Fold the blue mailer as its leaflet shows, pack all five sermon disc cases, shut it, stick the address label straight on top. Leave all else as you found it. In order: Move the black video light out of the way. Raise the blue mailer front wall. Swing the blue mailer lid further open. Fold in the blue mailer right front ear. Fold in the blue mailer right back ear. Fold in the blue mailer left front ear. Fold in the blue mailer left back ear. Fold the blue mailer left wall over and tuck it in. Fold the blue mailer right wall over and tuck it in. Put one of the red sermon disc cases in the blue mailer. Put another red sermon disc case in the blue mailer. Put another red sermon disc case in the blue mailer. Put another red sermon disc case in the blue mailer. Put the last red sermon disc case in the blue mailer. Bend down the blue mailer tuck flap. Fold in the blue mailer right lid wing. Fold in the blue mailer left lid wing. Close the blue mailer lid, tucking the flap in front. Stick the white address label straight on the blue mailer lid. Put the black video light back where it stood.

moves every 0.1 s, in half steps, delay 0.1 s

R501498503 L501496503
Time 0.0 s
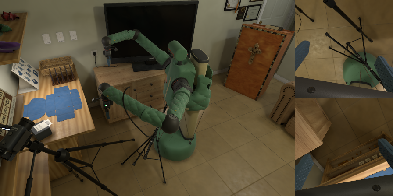C538 R404715668500600500515500401110e464680778 L429740511500600500485500599110e539704451

R503494503 L501492503
R504484502e492490492 L501482503e488486503
R504468502e492474492 L504468502e490470504
R502454501e490462492 L504454502e488460503
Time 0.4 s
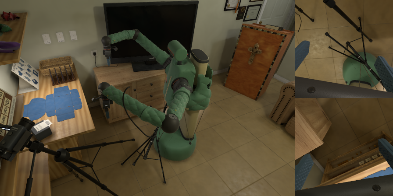C538 R404713668500600500515500401110e464679778 L428738511500600500485500599110e539703452

R503446503e490458492 L503444503e488454503
R501444503e490456492 L501442503e485452505
R501446503e492456492 L501446503e487452505
R501452503e492458492 L501452503e488454503
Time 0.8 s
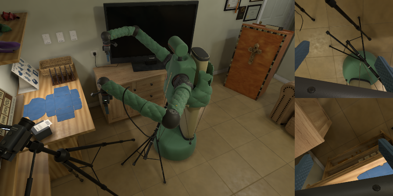C538 R404702668500600500515500401110e464670777 L429727511500600500485500599110e539694452

R503452503e492458492 L501452503e488454503
R503454503e492460492 L503452503e488456503
R504456502e490462492 L503454503e488458503
R502454501e490460492 L502452501e488456503
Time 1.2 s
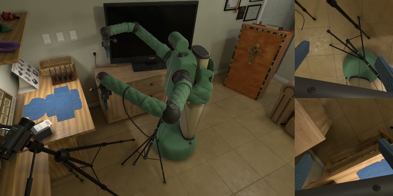C538 R404693668500600500515500401110e464660777 L429717511500600500485500599110e539684452

R501454503e490458492 L502452501e488454503
R501452503e492458492 L501452503e488452503
R503458503e492462492 L503458503e488456503
R503468503e492466494 L503466503e488462503
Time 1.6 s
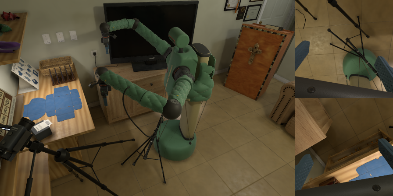C538 R404684668500600500515500401110e464651777 L428708511500600500485500599110e539675452

R503484503
L501492503
hold
hold
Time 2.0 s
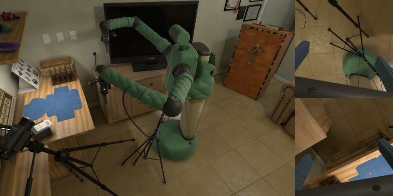C538 R404681668500600500515500401110e464646778 L429706511500600500485500599110e539670451

hold
hold
B497500499
B492499497
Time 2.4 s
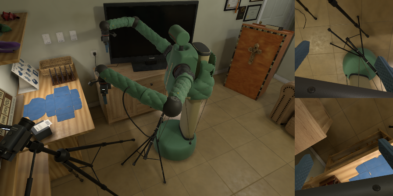C538 R404681668500600500515500401110e464646778 L429705511500600500485500599110e539670451

B486498495
B478498494
B471498491
B465497489
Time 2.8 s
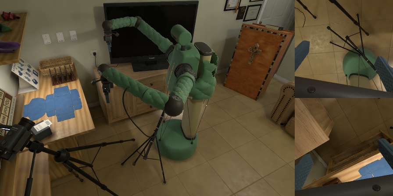C538 R411681673500600500513500401110e472646781 L433706515500600500487500599110e542670453

B459496487
B453496485
B447496483
B443495482
